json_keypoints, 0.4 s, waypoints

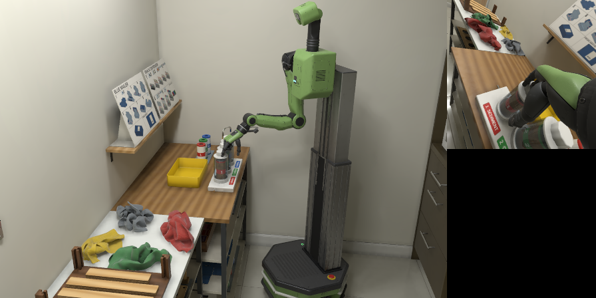R 451 -123 192, 11 -4 -99, 98 14 11, 56, tips 15 -1 124, 16 98 125, 6 43 74, -10 40 66. Base. Camera 1221 2078 1141, -29 -88 -37, -95 32 -1
{"arm": {"points": [437.6, -118.7, 311.3, 413.8, -128.6, 188.0, 488.8, -117.9, 196.3], "thumb": [15.4, -0.7, 124.0], "index": [16.0, 97.7, 125.0], "middle": [6.3, 43.3, 74.1], "ring": [-10.0, 40.3, 65.7]}, "base": [0.0, 0.0, 0.000]}

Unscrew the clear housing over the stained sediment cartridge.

{"arm": {"points": [413.1, -145.1, 302.5, 398.6, -146.2, 179.2, 461.4, -144.6, 188.1], "index": [15.7, 90.5, 125.8], "middle": [6.3, 43.4, 73.4], "ring": [-10.0, 40.5, 65.1]}, "base": [0.1, 0.0, 0.001]}
